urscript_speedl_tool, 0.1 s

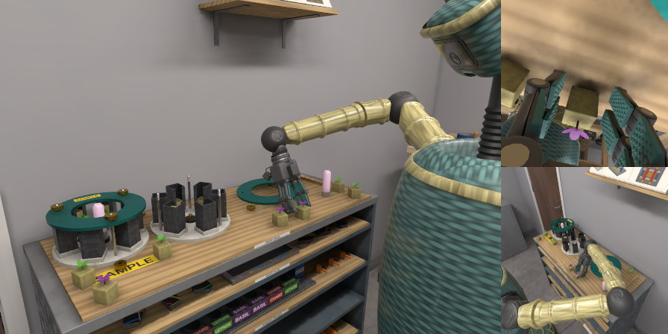R 148 438 1053, 31 88 -36, 77 0 64, 54. Base. Camera 1362, 0 28 96, 100 0 0

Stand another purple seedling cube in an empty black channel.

speedl(in_tool([0.000, 0.000, 0.000, 0.00, 0.00, 0.00]), a=5)
rq_move(132)
set_base([0.000, 0.000, 0.00])
